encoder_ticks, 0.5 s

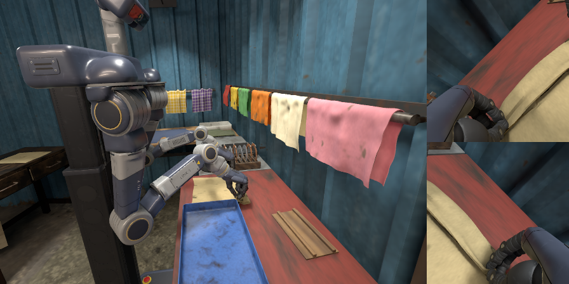R joints 17 -2 -54 111 -18 -74 24, 394 -18 849, 4 0 -100, 98 20 4, 0, tips 20 47 122, 25 57 126, 8 54 124, -10 43 56, -22 42 51. L joints -46 -17 44 119 16 -67 -5, 394 195 848, 3 -1 -100, -98 21 -3, 0, tips 18 -54 119, 23 -58 125, 5 -46 120, -11 -43 56, -22 -42 51. Torso joints 611. Base. Camera 244 -713 1290, 9 95 -29, 99 -11 -5
2243,2027,1432,3310,1845,1205,2324,0,20,47,122,25,57,126,8,54,124,-10,43,56,-22,42,51,1527,1851,2545,3405,2231,1282,1986,0,18,-54,119,23,-58,125,5,-46,120,-11,-43,56,-22,-42,51,611,0,0,2048

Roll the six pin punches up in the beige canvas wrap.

2245,2010,1439,3299,1837,1228,2318,0,19,73,108,20,39,118,5,41,117,-10,43,56,-22,42,51,1531,1835,2531,3397,2231,1306,1994,0,19,-71,108,20,-40,118,5,-42,117,-11,-43,56,-21,-41,51,611,0,0,2048
